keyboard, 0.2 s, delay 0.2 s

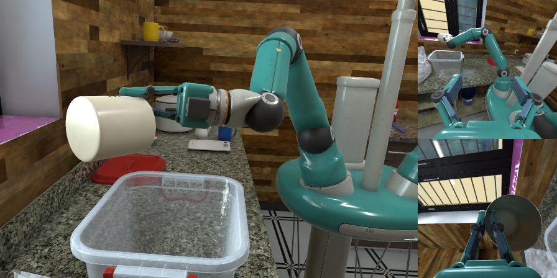R -126 83 517, -98 -8 -17, -7 100 -7, 8. L 646 11 656, -93 9 35, 34 -12 93, 96. Camera 1324, 1 27 96, 100 -5 0

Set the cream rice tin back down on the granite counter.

R> a21 f8 w26 i7 q1 l4 x8
